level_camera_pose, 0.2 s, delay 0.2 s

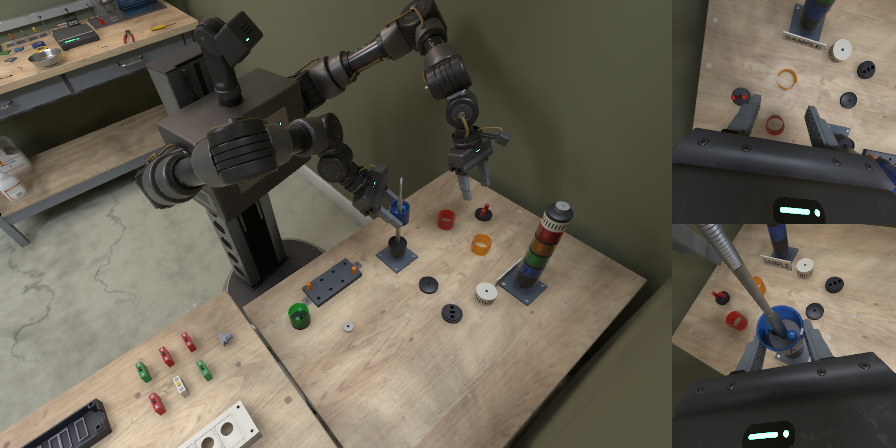R 101 693 658, 70 68 -21, -30 1 -95, 49. L 302 680 723, 25 92 -30, -77 0 -64, 62. Base. Camera 862, -6 73 68, 100 8 0
R525673414570568479470501405049 L576670431525592470423500436062 B500500500

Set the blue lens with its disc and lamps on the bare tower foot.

R525694415570568479470501405043
